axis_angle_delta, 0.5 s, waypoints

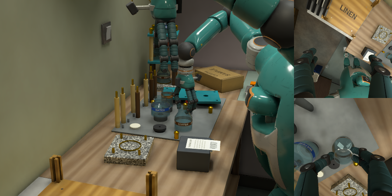R 287 -397 101, 1 0 -100, -48 88 0, 40, tips 0 -29 145, 12 27 146, -12 28 146. L 492 187 468, 0 0 -100, 0 -100 0, 126, tips 0 75 145, 12 -74 147, -12 -74 147. Base. Camera 671 1088 703, -14 -93 -34, -99 16 -1

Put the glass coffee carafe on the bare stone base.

right position: -0.1 0.0 0.0; gripper: 2.3; thumb: 0.0 2.1 -0.6; index: 0.0 -1.5 -0.4; middle: 0.0 -1.6 -0.4
left position: 0.0 0.0 -0.1; rotation: -0.87 -0.29 0.39 0.1
base: 0.0 0.0 0.0
